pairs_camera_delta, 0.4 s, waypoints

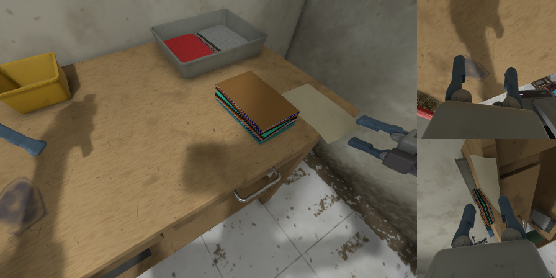R 327 -13 399, -52 -46 72, 17 77 62, 42. L -303 2 287, 4 46 89, 97 20 -14, 72. Base. Head -3 54. Camera 1126, 0 -58 -81

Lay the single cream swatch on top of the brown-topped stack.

R: position x=+7 y=+28 z=+19 rotation rx=+10.3 ry=-5.4 rz=+4.3 | L: position x=+0 y=+0 z=+0 rotation rx=+0.0 ry=-0.1 rz=+0.0 | base forward=+0 left=+0 turn_left=+0.0
